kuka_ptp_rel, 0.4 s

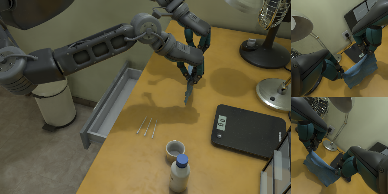R joints 75 31 -66 83 55 -59 30, 702 -83 1045, 16 12 -98, 92 35 19, 0, tips 15 38 125, 22 50 126, 4 49 126, -13 47 122. L joints 68 18 -59 87 27 -82 56, 678 38 1047, 20 -4 -98, -98 -3 -20, 0, tips 13 -38 125, 22 -49 125, 5 -46 125, -12 -47 122. Torso joints 332. Base. Camera 865 -679 1561, -34 62 -71, 88 48 0

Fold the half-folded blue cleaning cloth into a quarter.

R: PTP_REL {A1 -5.96, A2 6.76, A3 -0.09, A4 12.54, A5 -6.85, A6 2.13, A7 7.39}
L: PTP_REL {A1 -5.47, A2 3.09, A3 -2.15, A4 9.98, A5 -5.92, A6 -1.35, A7 5.75}
